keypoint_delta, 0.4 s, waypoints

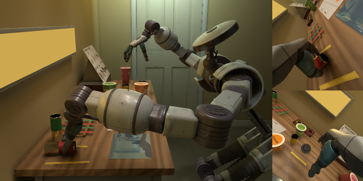R 3 249 1838, 0 100 0, -98 0 -17, 119, tips 21 -14 152, 30 130 154, 6 130 155. L -283 467 969, -42 91 -6, 14 0 -99, 61, tips 21 -19 153, 34 -99 155, 9 -100 155. Base. Camera 1359, 0 25 97, 100 1 0

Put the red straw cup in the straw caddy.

R500500500t500500500 L500507500501501504501501495t500501500i500503500m500504500 B500500500
